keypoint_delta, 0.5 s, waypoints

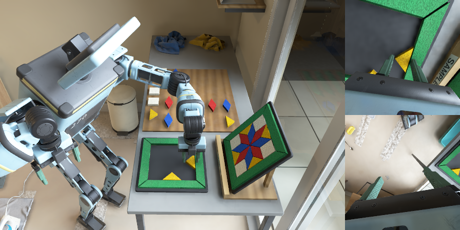R -358 737 561, 0 100 0, 67 0 74, 110. L 81 956 780, 0 100 0, 100 0 -1, 46. Base. Camera 988, 0 67 74, 100 0 0

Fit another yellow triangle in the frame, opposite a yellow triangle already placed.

R500500500 L502482504505501501494501501 B500500500
